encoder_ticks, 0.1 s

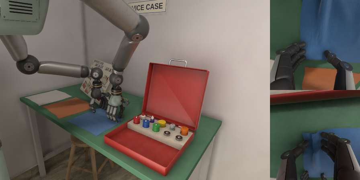R joints 66 13 -117 70 -52 -12 -31, 479 -90 18, 1 0 -100, -100 0 -1, 32, tips 0 -26 145, 23 24 146, 0 24 146, -23 24 146. L joints 13 1 -19 71 -31 -82 49, 494 86 18, 1 0 -100, -100 1 -1, 52, tips 0 35 145, 23 -33 147, 0 -34 147, -23 -33 147. Torso joints 924. Base. Camera -170 -696 481, 76 56 -31, 60 -80 2
2799,2197,711,2847,1460,1909,1693,32,0,-26,145,23,24,146,0,24,146,-23,24,146,2195,2054,1827,2859,1698,1120,2606,52,0,35,145,23,-33,147,0,-34,147,-23,-33,147,924,0,0,2048

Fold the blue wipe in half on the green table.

2797,2195,710,2841,1463,1912,1690,32,0,-26,145,23,23,147,0,25,147,-23,23,147,2197,2053,1826,2853,1698,1122,2605,53,0,36,145,23,-35,147,0,-34,147,-23,-35,147,923,0,0,2048
